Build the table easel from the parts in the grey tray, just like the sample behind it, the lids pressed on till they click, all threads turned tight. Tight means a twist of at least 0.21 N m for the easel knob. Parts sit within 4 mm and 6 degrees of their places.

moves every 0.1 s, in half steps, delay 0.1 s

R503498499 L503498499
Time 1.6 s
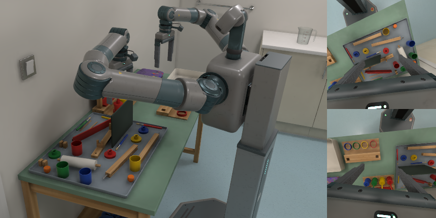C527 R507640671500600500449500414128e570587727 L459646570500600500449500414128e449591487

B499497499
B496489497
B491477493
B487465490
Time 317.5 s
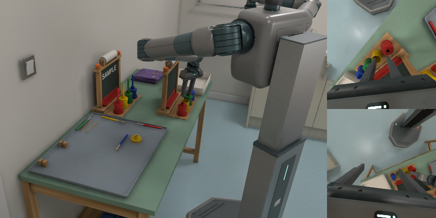C527 R625617716500600500423500436128e709561717 L542691681490598519418503443039e488605617

L435506338490482492500e418504381
L419508347490480492500e418498368
L401510356490480492500e423490359
L388512368492480493500e427480350
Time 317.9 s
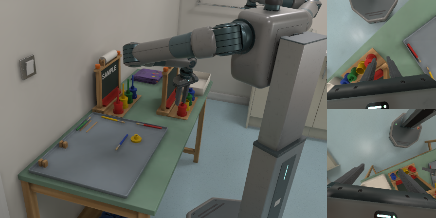C527 R625617716500600500423500436128e709561717 L532692654493599514425504434039e473605597

L379514375491482495500e436474347
L375514382491482495500e447468347
L374514384491482495500e458466346
L374514384491482495500e467462350
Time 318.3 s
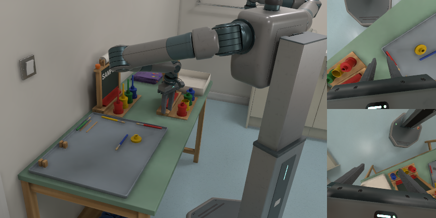C527 R625617716500600500423500436128e710561717 L512694633496600509433504426039e462601571

L373514386491482495500e477462351
L373512386491482495500e488460364
L378514390491482495500e496464375
L394518404492484497500e502474401
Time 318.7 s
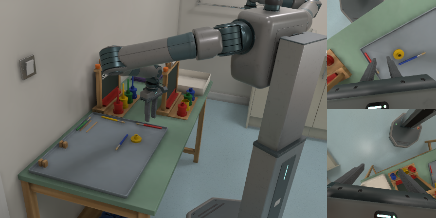C527 R625617716500600501423500436128e710561717 L490697614499600504441502419039e458595545

L415526422494488498500e504482429
L448534451496492501500
L475540474
L493530491
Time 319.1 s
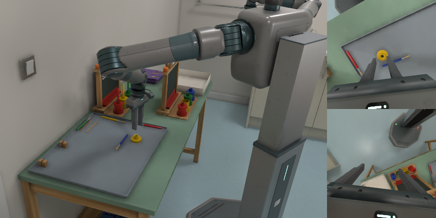C527 R625617716500600501423500436128e709561717 L477702601500600500447501415039e458591530

hold
hold
hold
hold
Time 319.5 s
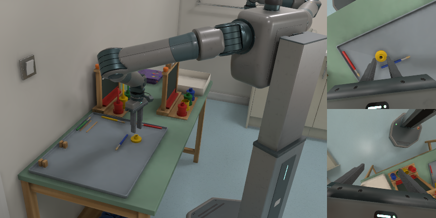C527 R625617716500600501423500436128e709561717 L476705601500600500447500415039e459593531

hold
L502500501
L504500501
hold
L502498501
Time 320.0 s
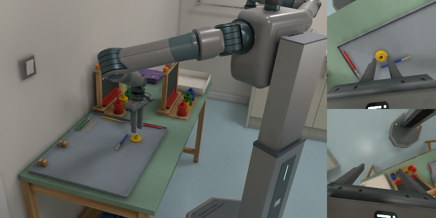C527 R625617716500600501423500436128e709561717 L477705601500600500447500415039e459593531

hold
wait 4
L501510498
L501524498
L500546500501500498500
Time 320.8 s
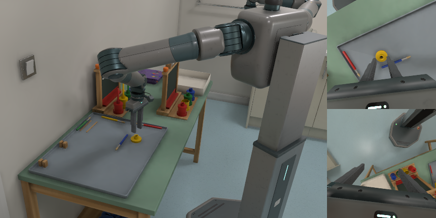C527 R625617716500600501423500436128e709561717 L477705601500600500447500415039e459593531

L498558499
L497556501
L498546499
L500526500
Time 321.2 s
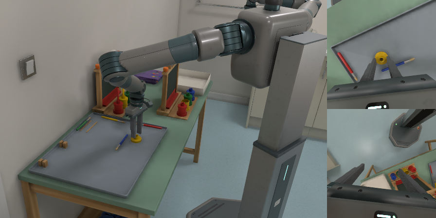C527 R625617716500600501423500436128e709561717 L476714601501600500447500415039e459598534

hold
hold
hold
L501498498500500500461
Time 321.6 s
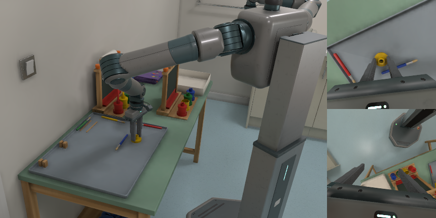C527 R625617716500600501423500436128e709561717 L476717602501600500447500415039e460599535

hold
hold
hold
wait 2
L500482500
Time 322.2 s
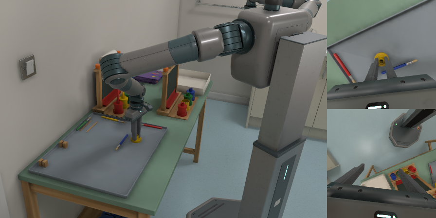C527 R625617716500600501423500436128e709561717 L476717601501600500447500415022e460599535

L502462501
L512436509
L527422518500502500500e492470505
L558428546500504500500e490480539
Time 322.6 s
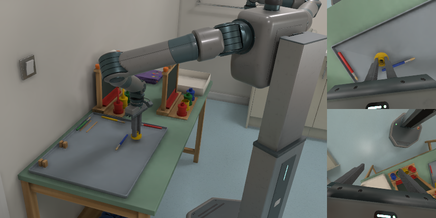C527 R625617716500600501423500436128e709561717 L477711602500600500447501415022e459597533

L585446569500508500500e493498578
L610462591500510500500e500518613
L621470601500510500500e507528632
L628470606500510500500e515528646
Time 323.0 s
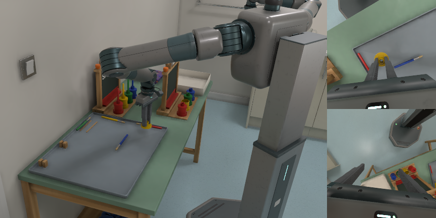C527 R625617716500600501423500436128e709561717 L491702614500600500444500417022e458596543

L629470607500510500500e524528651
L630470605501510498500e534524653
L628470606501510498500
L625472607501510498500
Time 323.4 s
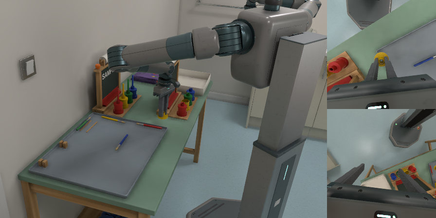C527 R625617716500600501423500436128e709561717 L512697633500600500439500421022e461600568

L622472610500512500500
L612476619502512501500e575510651
L600480630502512501500e582502645
L578486643503510499500e586498633
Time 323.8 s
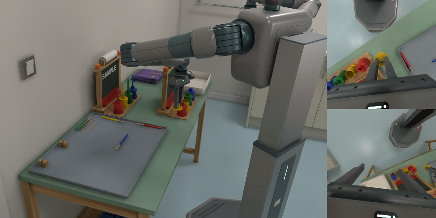C527 R625617716500600501423500436128e709561717 L532693653500600499434500425022e471604594

L560490652503510499500e590498622
L543494656503510499500e590496609
L535498651503510499500
L524510626503508499500
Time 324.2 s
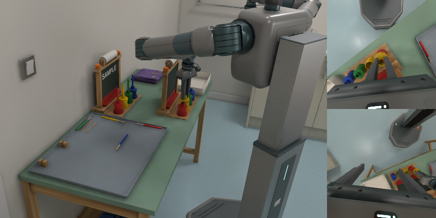C527 R625617716500600501423500436128e709561717 L542691679500600499429500429022e485603616

L517524593502506501500
L508536554
L502540524
L497534503
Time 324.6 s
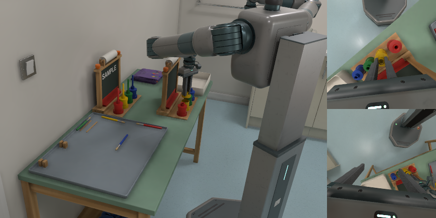C527 R625617717500600500423500436128e709561717 L545696695500600499427500431022e498605627

L497522497
hold
L499506497
hold
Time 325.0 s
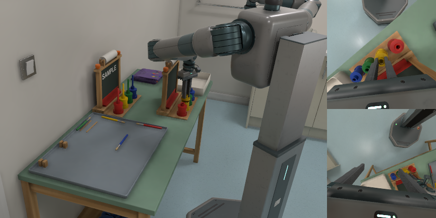C527 R625617716500600501423500436128e709561717 L545700696500600500427500432022e500608627

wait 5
L499496496
hold
hold
hold
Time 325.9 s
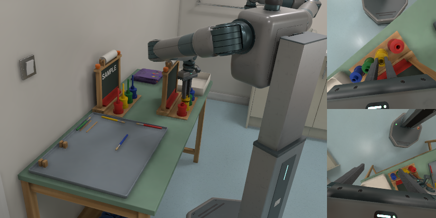C527 R625617716500600500423500436128e709561717 L545700696500600500427500432022e500608627

hold
L499498497
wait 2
L499500496506500506500
L502504494511502510500
L503506492516502514500
L505506491516500514500e498496499
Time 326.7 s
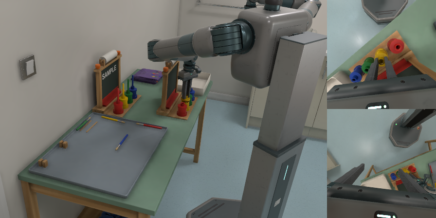C527 R625617716500600500423500436128e709561717 L545700695498600502427500432022e499608627

L505506493511500510500
L501506496
L501506498
L498506499
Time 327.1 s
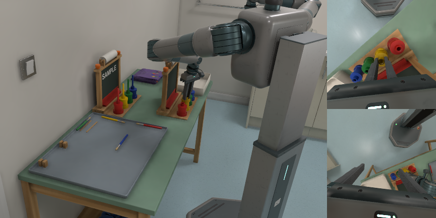C527 R625617716500600501423500436128e709561717 L545702695491599509427500432022e499607627

L496504501
L492502504
L495500502501500498500
L497500501499500497500
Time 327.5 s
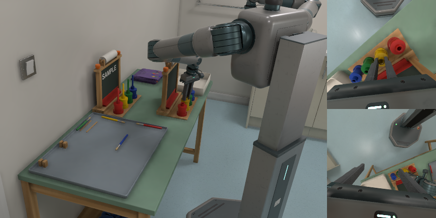C527 R625617716500600500423500436128e709561717 L545703695491599509427499432022e499608627

L498500499494500494500
L498500499489500490500
L498500499486500486500
L501502498486500486500
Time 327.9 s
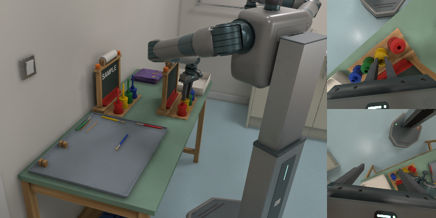C527 R625617716500600501423500436128e709561717 L544703696494600506427500432022e500608627

L501502496
L502502494
L502506494
L502512494
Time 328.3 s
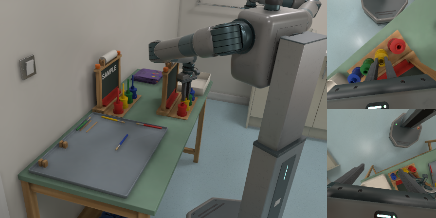C527 R625617716500600500423500436128e709561717 L544704696500600500427500432022e501609627

L501518496
L499526496
L499532496
L499538496
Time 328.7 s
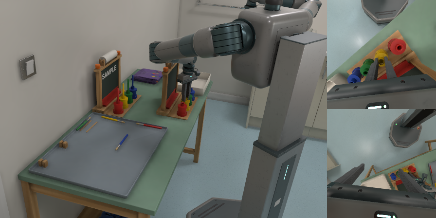C527 R625617716500600501423500436128e709561717 L545704696500600500427500432022e501610627

L499540496
L499538496
L499528496
L499520496
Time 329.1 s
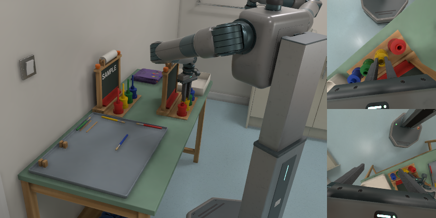C527 R626617716500600501423500436128e709561717 L545705696500600500427500432022e502610628

L499510496
L499502496e497496501
L499500496
hold
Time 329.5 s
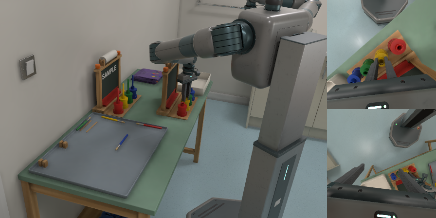C527 R625617717500600500423500436128e709561717 L544705696500600500427500432022e501610627

hold
hold
hold
L499500496500500500518
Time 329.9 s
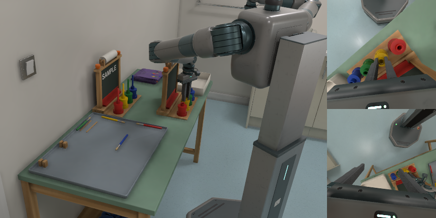C527 R625617716500600501423500436128e709561717 L544705696500600500427500432022e501609627

hold
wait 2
L499498497
L499484497
L499464496
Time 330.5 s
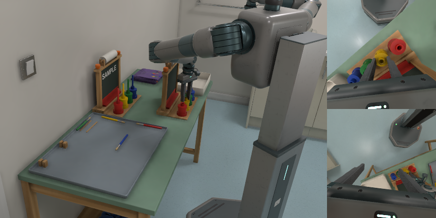C527 R625617716500600501423500436128e709561717 L544705695500600500427500432040e501609627

L497440484498504499500
L491430465496508501487
L480444425489516502500
L469470387483524505500e447472466
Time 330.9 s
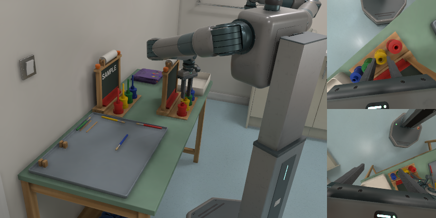C527 R625617716500600500423500436128e709561717 L544697693500600499425499433035e497605627

L458494351477532504500e441482453
L449506335473538503500e436486443
L436508332470542502500e436488436
L419510337468542501500e437488433
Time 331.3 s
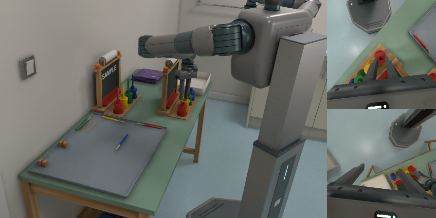C527 R625617716500600500423500436128e709561717 L538694672497599489416491447027e487601619

L396510352468542499500e437482428
L376510366468540499500
L362510382469540497500
L355508390468538495500
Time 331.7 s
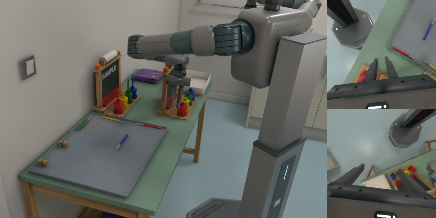C527 R625617716500600500423500436128e709561717 L523695647492596473405484471027e476598606

L354508394469538493500e455480430
L353508395469536493500e461478437
L353508395469536493500
L353506395467536490500
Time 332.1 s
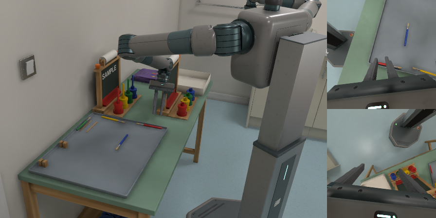C527 R625617716500600500423500436128e709561717 L499697628488590458401485496027e467595593

L355506396468536488500
L357506401468534488500e482492457
L376514414472528490500
L402520430477522492500
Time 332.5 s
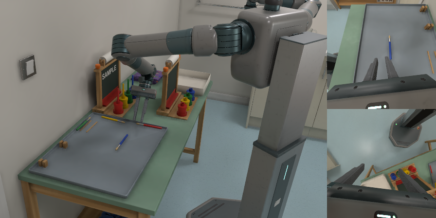C527 R625617716500600501423500436128e710561717 L474698611485582445402494518027e463593582

L439532457487514495500
L470536476
L490530492
L499516497499502502500
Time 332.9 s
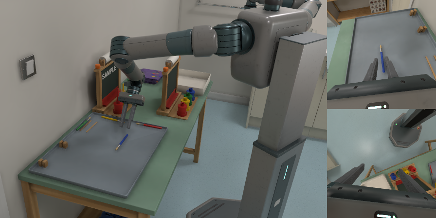C527 R625617716500600501423500436128e710561717 L461703601483577439404501528027e462595579

hold
hold
L501498498
hold
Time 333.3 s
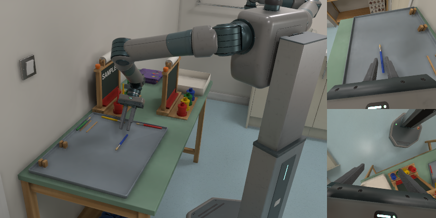C527 R625617716500600501423500436128e710561717 L461705601481576438404500529027e463597580

hold
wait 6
L501512498
L503526499
L503546499
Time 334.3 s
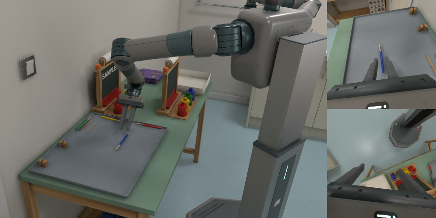C527 R625617716500600501423500436128e710561717 L461706601481577438404500529027e463597580

L503558499
L503558499e520538520
L501546496
L501526498502500501500
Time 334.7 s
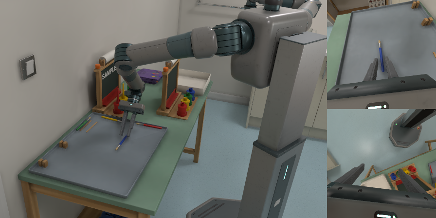C527 R625617716500600501423500436128e710561717 L461715601482576438404500529027e466603583

hold
L501502498
L501500498
hold
L501500498500500500492
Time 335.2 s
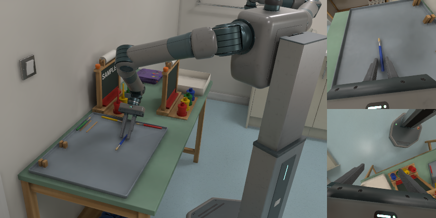C527 R625617716500600501423500436128e710561717 L461718601481577439404500529027e467605584

hold
L501498498
L501498498500500500492
hold
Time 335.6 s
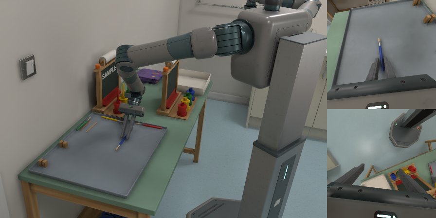C527 R625617716500600501423500436128e710561717 L461718601481577438404500529011e467605584

L501498498501500498496
hold
hold
hold
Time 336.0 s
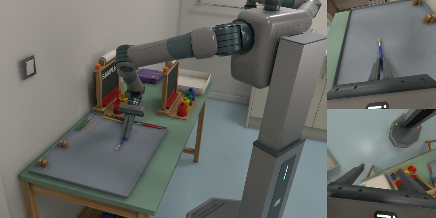C527 R625617716500600501423500436128e710561717 L461718601482577438404501529010e467605584

L499500497502500501496
hold
hold
L501500498500500500500
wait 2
L501482498
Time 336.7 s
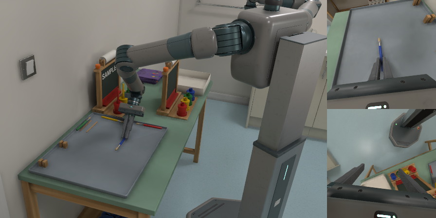C527 R625617716500600501423500436128e710561717 L461718601482577438404500529010e467605584

L503462499
L509430503504500499500
L525410513509498499500
L555402531522498499500e472426477
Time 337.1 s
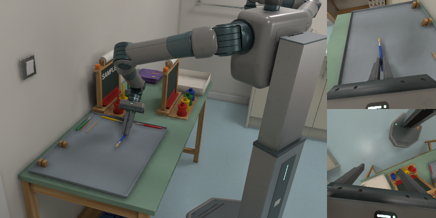C527 R625617716500600500423500436128e709561717 L462711602482578440404500529010e465601582

L587404548530496498500e476428478
L612408562539496499500
L623412570542496496500
L626412574544496495500
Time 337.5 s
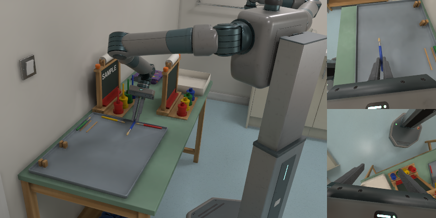C527 R625617716500600500423500436128e710561717 L476695611482587455404494527010e460589577

L627412578546494496500
L624418586547494494500e502472518
L622426598547494494500e507476534
L615440618548496492500e514488550
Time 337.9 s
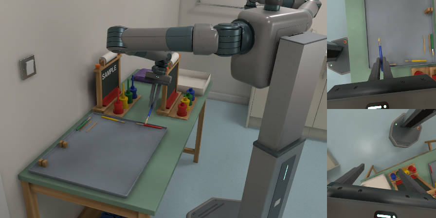C527 R625617716500600501423500436128e709561717 L497680625484597480403489522010e459583576

L607452634550496492500e521500561
L596468646548494492500
L589476654548494490500
L583480658546496489500
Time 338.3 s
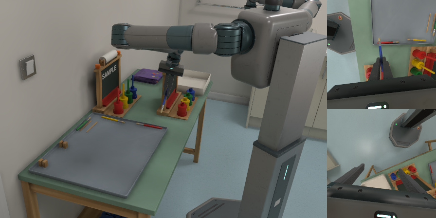C527 R625617716500600501423500436128e709561717 L514673648488599506402487516010e462582586

L581480659548496490500e539536567
L581480659548496490500e544542567
L583480658548496490500e546544566
L583480658546496489500e551548565
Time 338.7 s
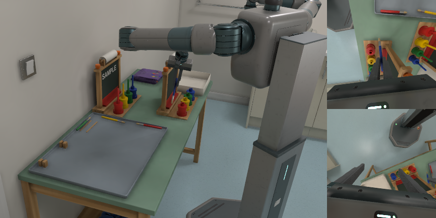C527 R625617716500600501423500436128e709561717 L528670675493594532401489510010e469587598

L581478657547496487500e556552563
L581476659547496487500e559556560
L579476656547498487500e565564556
L577476651547498487500e570566553
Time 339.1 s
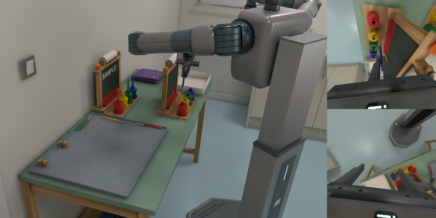C527 R625617716500600501423500436128e709561717 L542666703498583555400494505010e478595610

L572480641545498489500e570568547
L560494615536498490500e565564537
L544512584528498493500e555560524
L525528547517500495500
